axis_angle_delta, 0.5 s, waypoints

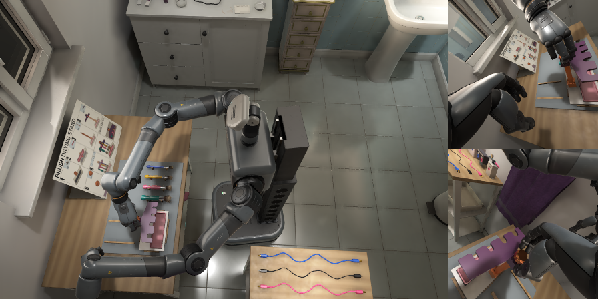R 547 204 233, 0 -1 -100, -21 98 -1, 35, tips 16 21 124, 26 72 125, 6 72 124, -13 40 67. L 661 374 277, -1 0 -100, -44 90 0, 46, tips 17 -15 124, 26 -78 125, 6 -78 125, -13 -40 66. Base. Camera 204 591 1597, -4 -44 -90, -99 10 -1

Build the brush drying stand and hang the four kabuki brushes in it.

right position: -0.1 0.0 0.0; rotation: 0.01 -0.55 -0.83 0.6; gripper: 2.1; thumb: 0.0 0.3 0.0; index: 0.0 -0.6 0.0; middle: 0.0 -1.0 0.0; ring: 0.0 0.0 0.0
left position: 0.0 0.1 0.1; rotation: -0.94 0.30 -0.17 0.1; gripper: 4.6; thumb: 0.0 -0.1 0.0; index: 0.0 0.1 0.0; middle: 0.0 0.1 0.0; ring: 0.0 0.0 -0.1
base: 0.0 0.0 0.0
